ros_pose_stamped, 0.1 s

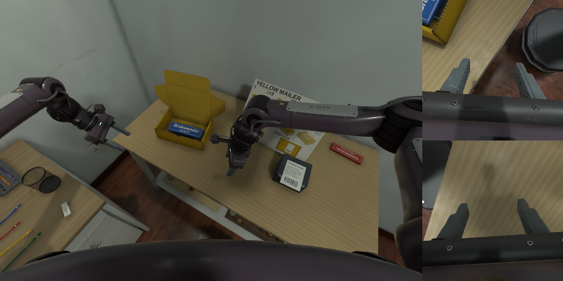R 447 -68 111, 0 18 -98, 100 0 0, 70. L 526 346 157, 0 -57 -82, -100 1 0, 64. Base. Head 0 54. Camera 127 3 719, 58 0 -81, 0 -100 0
right_pose: {position: {x: 0.4471, y: -0.0684, z: 0.1112}, orientation: {x: -0.704, y: -0.705, z: -0.062, w: 0.063}}
right_gripper: {position: 0.0700}
left_pose: {position: {x: 0.5257, y: 0.3464, z: 0.1571}, orientation: {x: 0.671, y: -0.678, z: 0.213, w: 0.212}}
left_gripper: {position: 0.0635}
base: {forward: 0.0000, left: 0.0000, turn_left: 0.000}
head: {pan: 0.001, tilt: 0.949}

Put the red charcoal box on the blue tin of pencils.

right_pose: {position: {x: 0.4478, y: -0.0689, z: 0.1106}, orientation: {x: -0.704, y: -0.705, z: -0.061, w: 0.063}}
left_pose: {position: {x: 0.5263, y: 0.3461, z: 0.1571}, orientation: {x: 0.671, y: -0.677, z: 0.213, w: 0.213}}
base: {forward: -0.0229, left: -0.0524, turn_left: 0.063}
head: {pan: 0.002, tilt: 0.950}
